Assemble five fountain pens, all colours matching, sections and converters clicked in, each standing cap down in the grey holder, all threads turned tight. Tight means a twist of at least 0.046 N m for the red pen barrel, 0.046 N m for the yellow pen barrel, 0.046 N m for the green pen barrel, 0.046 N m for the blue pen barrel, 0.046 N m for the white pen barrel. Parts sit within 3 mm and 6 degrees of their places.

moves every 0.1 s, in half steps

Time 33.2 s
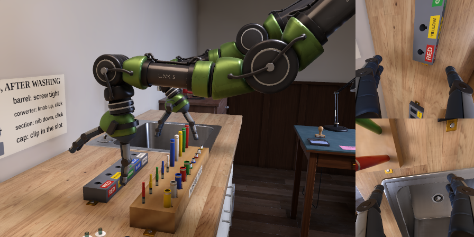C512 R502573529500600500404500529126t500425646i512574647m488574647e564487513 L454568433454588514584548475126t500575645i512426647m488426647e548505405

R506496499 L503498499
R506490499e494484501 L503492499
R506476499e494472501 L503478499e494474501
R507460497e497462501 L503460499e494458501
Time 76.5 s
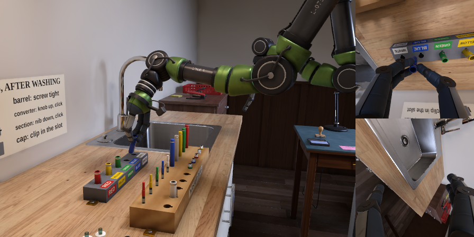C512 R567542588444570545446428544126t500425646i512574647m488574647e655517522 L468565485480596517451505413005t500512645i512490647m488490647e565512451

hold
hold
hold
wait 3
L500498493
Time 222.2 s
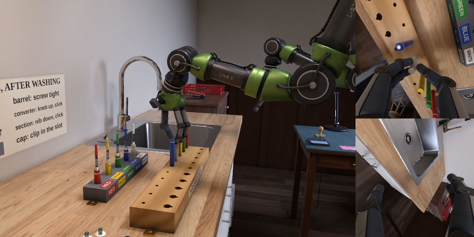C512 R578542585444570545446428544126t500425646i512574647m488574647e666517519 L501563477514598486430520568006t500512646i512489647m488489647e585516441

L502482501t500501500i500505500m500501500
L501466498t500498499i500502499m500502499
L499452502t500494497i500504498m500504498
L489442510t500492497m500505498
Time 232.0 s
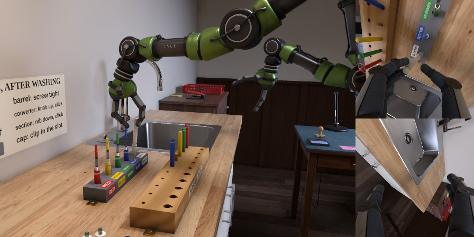C512 R578542586444570545446428544126t500425646i512574647m488574647e666517519 L465556499527596500404527499024t500521645i512480647m488480646e545483462

L504498490500372500500
L506498490500354500500t500499500i500501500m500501500
L506496490500346500500
L507496493500344500500i500503500m500503500
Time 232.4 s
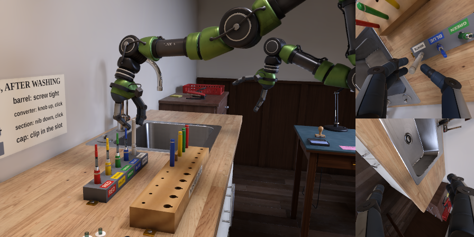C512 R578542586444570545446428544126t500425646i512574647m488574647e666517519 L466556498519596520434527430024t500520645i512479647m488479647e544483462

L507496493500344500500
L510498495498344499500
L512498496498344499500
L511498497498346499500
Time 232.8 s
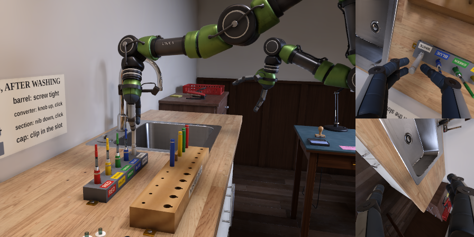C512 R578542586444570545446428544126t500425646i512574647m488574647e666517519 L467556498497596527512527405023t500520645i512480647m488481647e543481463

L510496499498346499500
L511498502498346499500
L510498504500344500500
L508498505500344500500
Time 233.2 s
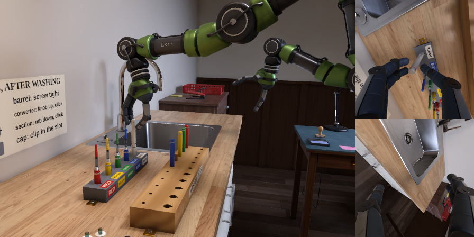C512 R578542586444570545446428544126t500425646i512574647m488574647e666517519 L467556499477596515581527448023t500520645i512480647m488481647e542479463

L507498504501344498500
L505498503501344498500
L502498504501344498500
L501498506501344498500
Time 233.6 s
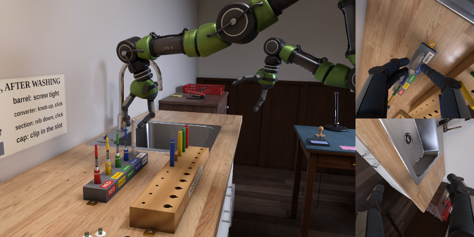C512 R578542586444570545446428544126t500425646i512574647m488574647e666517519 L467556499474596492592527529023t500520645i512480647m488481647e542479463

L500498504501344498500
L500498504500344500500
L498498503502344501500
L496496502502344501500
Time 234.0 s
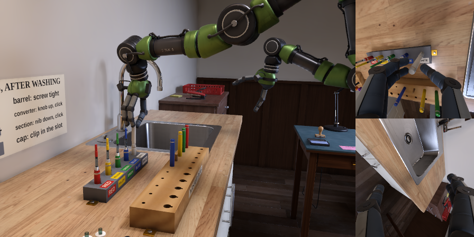C512 R578542586444570545446428544126t500425646i512574647m488574647e666517519 L467556500490596474536528589023t500520645i512480647m488481647e543481462

L494498501502344501500
L494498499502346501500
L495500497502348501500
L497498498502364501500
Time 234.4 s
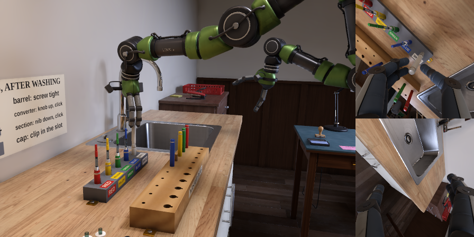C512 R578542586444570545446428544126t500425646i512574647m488574647e666517519 L466556499513596476456528585023t500520645i512480647m488481647e544482462

L497498498502388501500
L498496499502428501500
hold
hold
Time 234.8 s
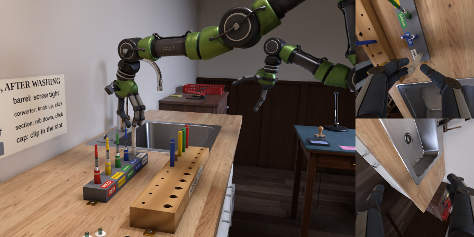C512 R578542586444570545446428544126t500425646i512574647m488574647e666517519 L465556500521596483425527561023t500520645i512480647m488481647e544482462

L503498499499496502500
hold
hold
L504498498
hold
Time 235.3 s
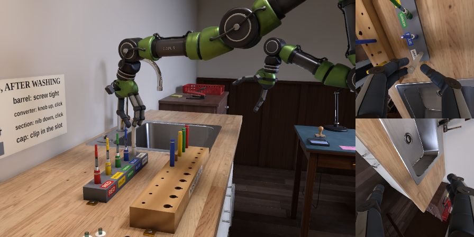C512 R578542586444570545446428544126t500425646i512574647m488574647e666517519 L465556500521596483425527560023t500520645i512480647m488481647e544483462

hold
hold
Lt500495500i500505500m500505500
L504498498500498500500
Lt500495500i500505500m500505500
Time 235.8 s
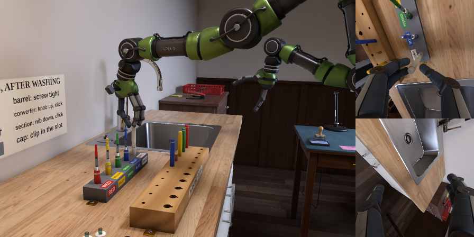C512 R578542586444570545446428544126t500425646i512574647m488574647e666517519 L465556500521596483425527560017t500517646i512483647m488484647e544483462

Lt500495500i500505500m500506500
L503498499500498500500t500495500i500505500m500506500
L503498499500502500500t500495500i500505500m500506500
L504498500500526500500t500495500i500505500m500506500
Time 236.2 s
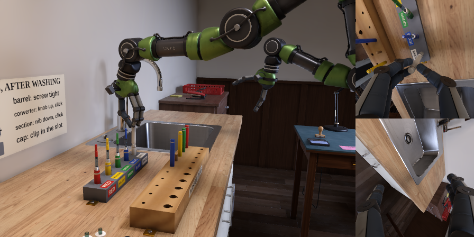C512 R578542586444570545446428544126t500425646i512574647m488574647e666517519 L465556500521596483424527559006t500512646i512488647m488489647e545483462

L506498501500560500500t500500499i500505500m500506500
L509500501500600500500t500497499i500502499m500503499
L509500501500630500500t500493497i500505498m500506497
L511500502501648498500t500487494i500507496m500507495
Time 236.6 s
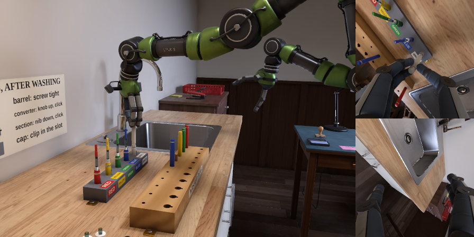C512 R578542586444570545446428544126t500425646i512574647m488574647e666517519 L466556500512596475457527586004t500512646i512490647m488491647e544483462

L510500499501656498500t500487494i500508496m500509495
L510500499503658499500i500509496m500509496
L509500496503658499500
L510500495503658499500t500490496
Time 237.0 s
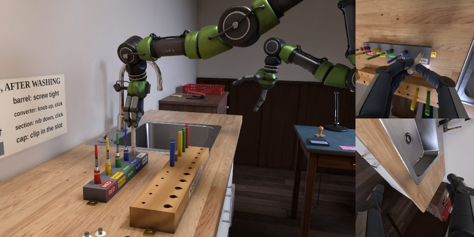C512 R578542586444570545446428544126t500425646i512574647m488574647e666517519 L467556500489596475539527588001t500509644i512490646m488491646e543481462

L510500492500658500500
L510500492500658500500
L508498491498656499500
L505498492499656497500
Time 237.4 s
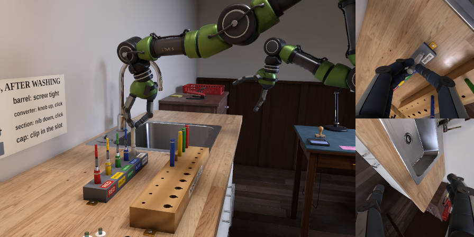C512 R578542586444570545446428544126t500425646i512574647m488574647e666517519 L467557499473596493593528525001t500509644i512490646m488491646e543480462

L504498490499656497500
L501498491498658499500
L501500491498658499500
L498498492500658500500
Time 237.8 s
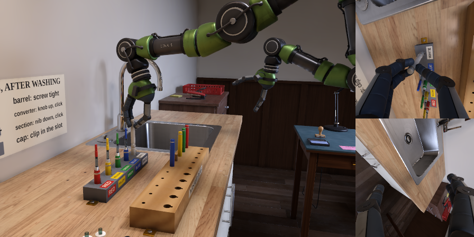C512 R578542586444570545446428544126t500425646i512574647m488574647e666517519 L467557498478596516578527444001t500509644i512490646m488491647e542479463

L497498493498658499500
L496498495498658499500
L497498498497658501500
L497498498499658502500
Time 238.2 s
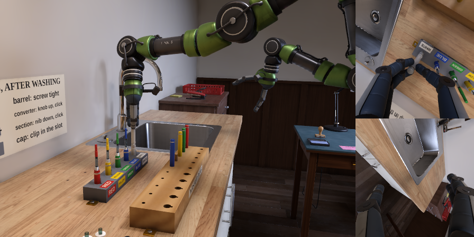C512 R578542586444570545446428544126t500425646i512574647m488574647e666517519 L466556498499596527506527404001t500509644i512490646m488492646e542479463

L496498500499658502500
L497498501499658502500
L496498502499658502500
L497498505499658502500
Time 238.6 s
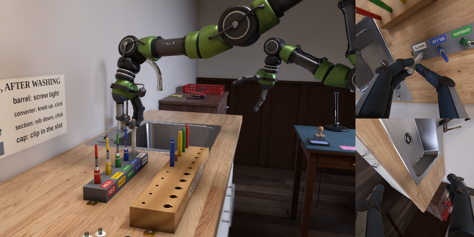C512 R578542586444570545446428544126t500425646i512574647m488574647e666517519 L466557498520596518429527435001t500509644i512490646m488492646e544481463

L499498506499654502500
L500498504499638502500
L501498503501614503500
L500498500502574501500
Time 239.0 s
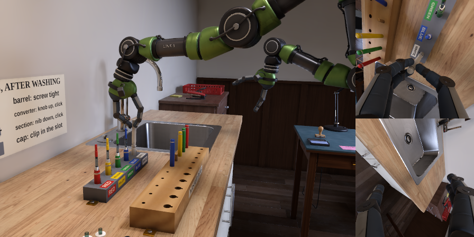C512 R578542586444570545446428544126t500425646i512574647m488574647e666517519 L465557499527596498404527506001t500509644i512490646m488492646e544482462

hold
L501498498500514500500
hold
hold
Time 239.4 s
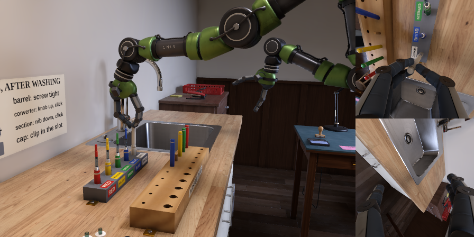C512 R578542586444570545446428544126t500425646i512574647m488574647e666517519 L465557499526596494406527522001t500509644i512490646m488492646e544482462

hold
Lt500491496i500507497m500508497
L504496498500498500500t500499499i500500499m500500499
L504496498500492500500t500508501i500493500m500492500
L504496498500484500500t500511501i500491500m500490500
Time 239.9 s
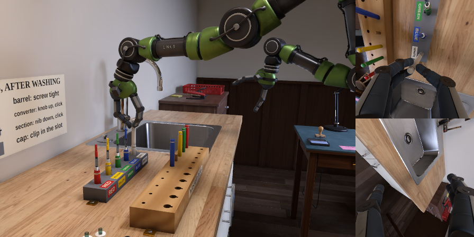C512 R578542586444570545446428544126t500425646i512574647m488574647e666517519 L465556499526596494406527521005t500511645i512489646m488490646e544483462

L503496495500462500500t500511501i500491500m500490500
L503498495500434500500t500506500i500492500m500491500
L503498492500400500500t500502500
L504498490500372500500i500498500m500497500
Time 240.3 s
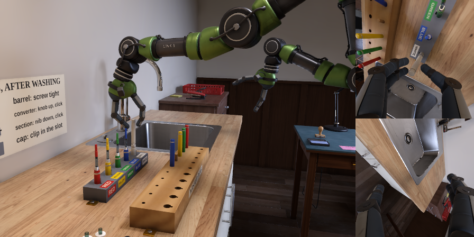C512 R578542586444570545446428544126t500425646i512574647m488574647e666517519 L465556499527596502404527491025t500521645i512479646m488479646e544482462

L506496490500354500500i500501500m500501500
L506498490499346502500m500503500
L508498491499344502500i500502500
L509498494499344502500
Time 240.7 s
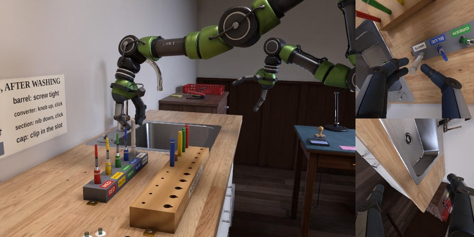C512 R578542586444570545446428544126t500425646i512574647m488574647e666517519 L466556498517596522442527423024t500521645i512480646m488480646e544482463

L510498495500344500500
L511498497498344499500
L511498497498344499500
L510498499498346499500
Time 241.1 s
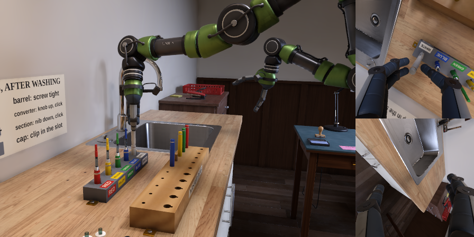C512 R578542586444570545446428544126t500425646i512574647m488574647e666517519 L467556498494596526522527406023t500521645i512481646m488481646e543480463

L511498502500346500500
L511496502500346500500
L510498504501344498500
L507498504501344498500
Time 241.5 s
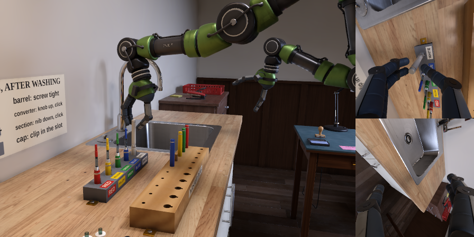C512 R578542586444570545446428544126t500425646i512574647m488574647e666517519 L467556499475596512586527457023t500521645i512481646m488481646e542480463

L504498505501344498500
L504498505501344498500
L501498506501344498500
L500498504501344498500
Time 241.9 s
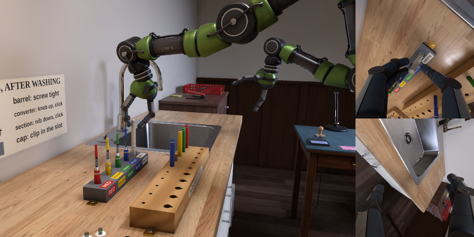C512 R578542586444570545446428544126t500425646i512574647m488574647e666517519 L467556499475596489588527539023t500521645i512481646m488481646e542480463

L498496503500344500500
L498496503500344500500
L496498502502344501500
L496498502502344501500
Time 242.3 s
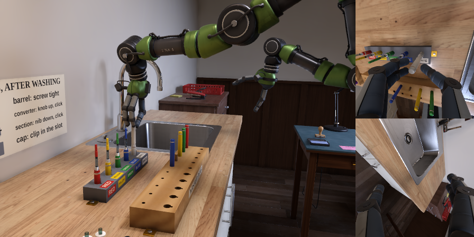C512 R578542586444570545446428544126t500425646i512574647m488574647e666517519 L467556500493596473527528592023t500521645i512481646m488481646e543481462

L494498499502344501500
L495498497502348501500
L495498497502366501500
L497500498502388501500
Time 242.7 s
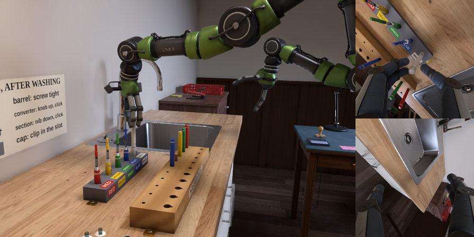C512 R578542586444570545446428544126t500425646i512574647m488574647e666517519 L466556500515596477448528581023t500521645i512481646m488481646e544482462

L498498499501428503500
L501498498501462503500
hold
hold
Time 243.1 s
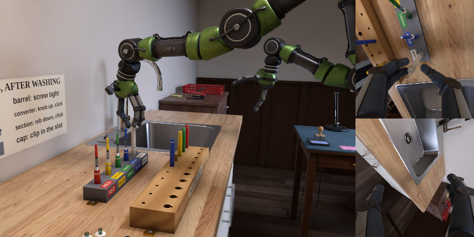C512 R578542586444570545446428544126t500425646i512574647m488574647e666517519 L465556500521596483425526560023t500521645i512481646m488481646e544483462

hold
hold
Lt500495500i500504500m500504500
L504498498500498500500
Lt500495500m500505500
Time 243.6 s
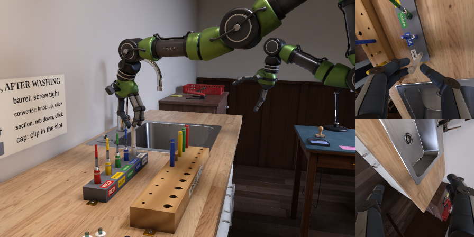C512 R578542586444570545446428544126t500425646i512574647m488574647e666517519 L465556500520596483425526560017t500518645i512483646m488483646e545483462

L504498498500496500500t500495500i500504500m500505500
L503498499t500495500i500504500m500505500
L503498499500502500500t500495500m500505500
L504498500500528500500t500495500i500504500m500505500
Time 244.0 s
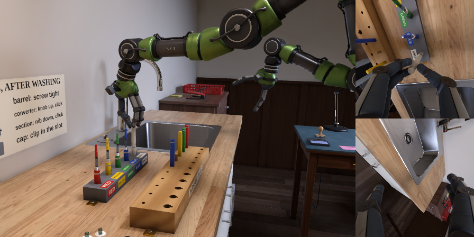C512 R578542586444570545446428544126t500425646i512574647m488574647e666517519 L465556500521596484424527559008t500512646i512487646m488488647e545483462

L506498501500560500500t500497500i500504500m500505500
L509498501500600500500t500501500i500501501m500506500
L511500502500630500500t500501499i500499500m500506499
L511500502500648500500t500494497i500503498m500503498
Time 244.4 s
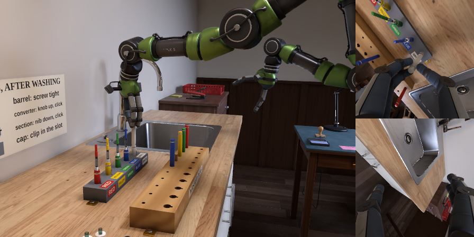C512 R578542586444570545446428544126t500425646i512574647m488574647e666517519 L466556500512596475457527586006t500513646i512488647m488492647e545483462

L510500499500654500500t500488496i500507497m500503498
L510500499501656498500t500486494i500510496m500507496
L509500496501658498500t500488495m500508496
L510500495501658498500t500490496i500511496m500509496
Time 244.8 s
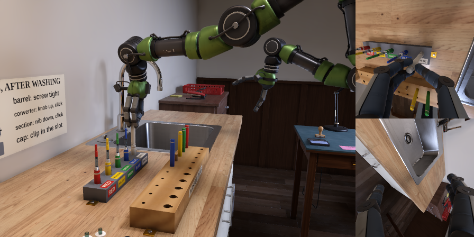C512 R578542586444570545446428544126t500425646i512574647m488574647e666517519 L467557500489596475539528588000t500508644i512488646m488494646e543481462

L509498494501658498500m500507497
L508498491501658498500m500506498
L506498490501658498500
L506498490501658498500
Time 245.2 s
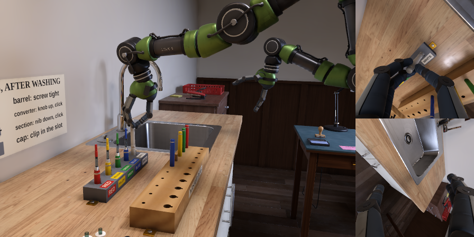C512 R578542586444570545446428544126t500425646i512574647m488574647e666517519 L467557499473596493593527525000t500508645i512488647m488495645e542480462

L504498490498658499500
L503498492498658499500
L501498491498658499500
L500498493498658499500
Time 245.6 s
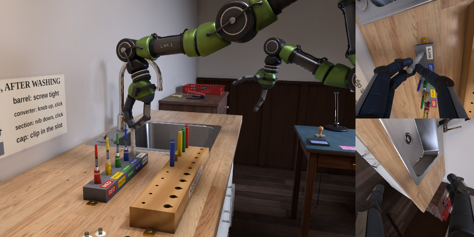C512 R578542586444570545446428544126t500425646i512574647m488574647e666517519 L467557498478596516578527444000t500508645i512488647m488496645e542479463

L497498493500658500500
L496498495500658500500i500512495m500504498
L495498497499658502500
L497498498499658502500
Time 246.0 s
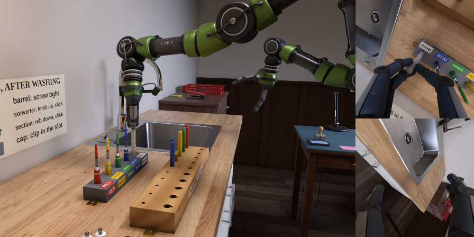C512 R578542586444570545446428544126t500425646i512574647m488574647e666517519 L466557498499596528506528404000t500508645i512488646m488495645e542479463

L497498501499658502500
L496498502499658502500
L495498504499658502500
L497498505499658502500
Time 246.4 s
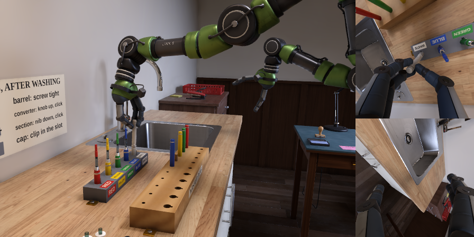C512 R578542586444570545446428544126t500425646i512574647m488574647e666517519 L466557498521596518429528435000t500508645i512488646m488495645e543481463

L499498506499654502500
L500498504501638503500
L501498503501614503500
L502498501501574503500t500493497i500510496m500502499
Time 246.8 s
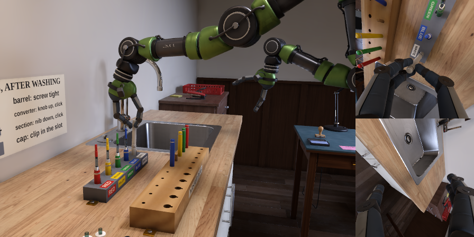C512 R578542586444570545446428544126t500425646i512574647m488574647e666517519 L465557499527596498404527506000t500508645i512488646m488495645e544482462

Lt500494498i500509497m500501500
hold
Li500509496
L502498497
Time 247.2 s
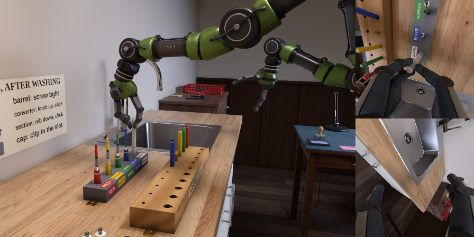C512 R578542586444570545446428544126t500425646i512574647m488574647e666517519 L465557499526596494406526522000t500508645i512488647m488495646e544483462

Li500507497m500503498
Lt500495497i500505498m500501498
L504496498t500502499i500500499m500495500
L504496498500496500500t500509500i500495500m500488501
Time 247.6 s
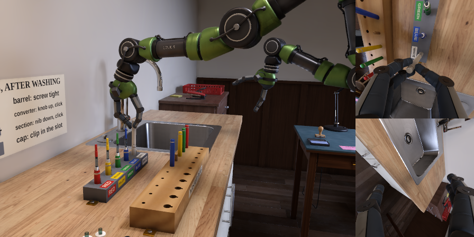C512 R578542586444570545446428544126t500425646i512574647m488574647e666517519 L465557499526596494406526522001t500509645i512487647m488494645e544483462

L504494498500492500500t500512501i500494500m500487502
L502496497500474500500i500494500m500486502
L503496495500450500500m500488502
L504498493500420500500m500492501
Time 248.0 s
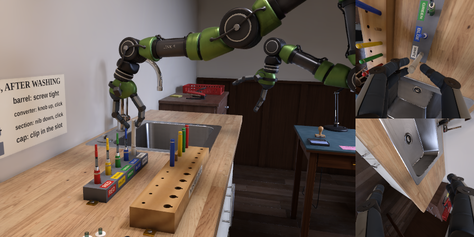C512 R578542586444570545446428544126t500425646i512574647m488574647e666517519 L465557499526596497404527510022t500520645i512480647m488481647e544483462

L505498492500390500500i500499500m500499500
L505498492500368500500i500501500m500502500
L504498490500356500500
L505498492500352500500
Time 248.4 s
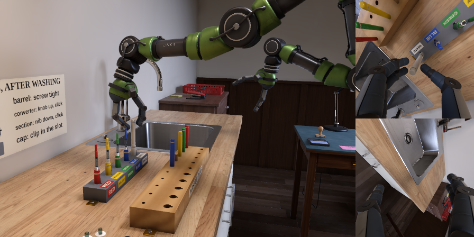C512 R578542586444570545446428544126t500425646i512574647m488574647e666517519 L466557498523596514419527449023t500520646i512480646m488479647e544482462

L507498493499352502500m500501500
L509498494499352502500
L510498495499352502500
L512498496500352500500
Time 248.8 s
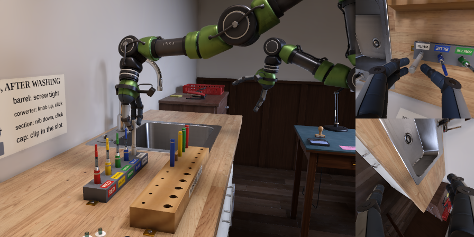C512 R578542586444570545446428544126t500425646i512574647m488574647e666517519 L466557498504596527483527405023t500520646i512481646m488480647e543481463

L511498497500352500500
L510496499499352497500
L509496501499352497500
L508496503501352498500
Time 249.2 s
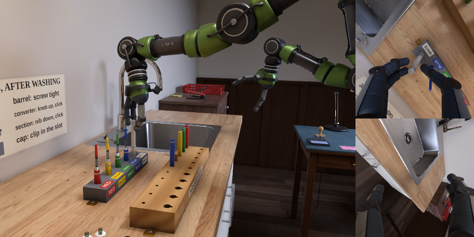C512 R578542586444570545446428544126t500425646i512574647m488574647e666517519 L467556498483596521559527424023t500520646i512481646m488480647e542479463

L510498504500354500500
L508498505500354500500
L507498504501352498500
L504498505501352498500
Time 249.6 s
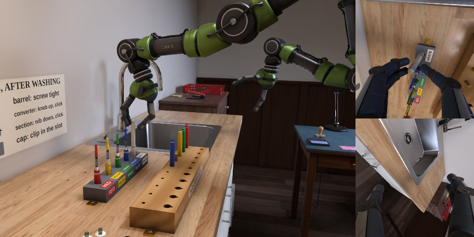C512 R578542586444570545446428544126t500425646i512574647m488574647e666517519 L467556499473596502596528492023t500520646i512481646m488480647e542479463

L502498504501352498500
L501498506501352498500
L500498504501352498500
L498498503502352501500
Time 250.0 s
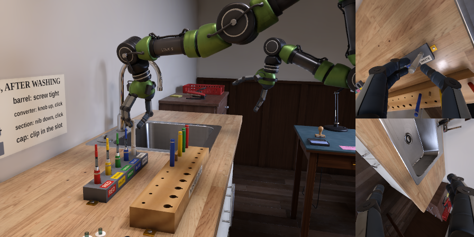C512 R578542586444570545446428544126t500425646i512574647m488574647e666517519 L467557500480596481570527566023t500520646i512481646m488480647e542480462

L496498502502352501500
L494498501502352501500
L496498500502352501500
L496498500502362501500
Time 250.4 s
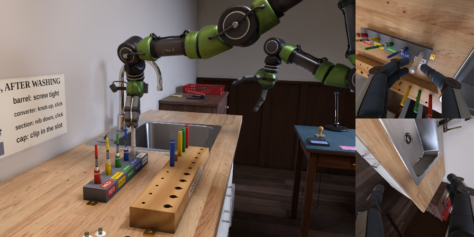C512 R578542586444570545446428544126t500425646i512574647m488574647e666517519 L466556500501596473498527596023t500520646i512481646m488480647e543482462

L497498498502380501500
L498498499502412501500
L500498500502448501500
hold
